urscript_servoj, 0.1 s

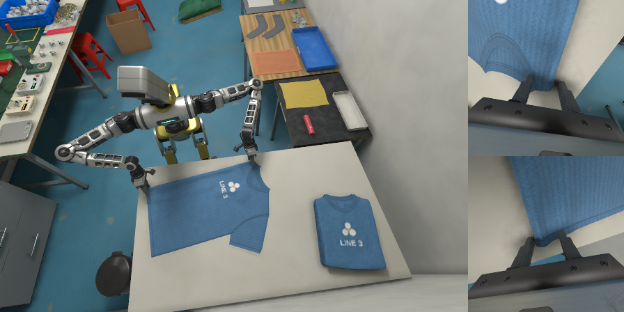R joints 101 69 -125 144 -131 69 -6, 329 -236 805, 37 -1 -93, 93 0 37, 50. L joints 105 105 -122 132 -117 61 -56, 326 392 804, 37 0 -93, -93 0 -37, 49. Torso joints 329. Base. Camera 894 181 1981, -47 9 -88, 27 96 -4
servoj([1.7567, 1.2099, -2.1882, 2.5099, -2.2907, 1.2018, -0.1082]) # right
rq_move(140) # right
servoj([1.8289, 1.8303, -2.1349, 2.3038, -2.0434, 1.0636, -0.9776]) # left
rq_move(141) # left
set_torso([0.329])
set_base([0.000, 0.000, 0.0000])

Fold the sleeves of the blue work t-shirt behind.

servoj([1.8146, 1.2129, -2.1514, 2.4980, -2.1294, 1.2269, -0.1785]) # right
servoj([1.8446, 1.8000, -2.0730, 2.2884, -1.9446, 1.1640, -1.0032]) # left
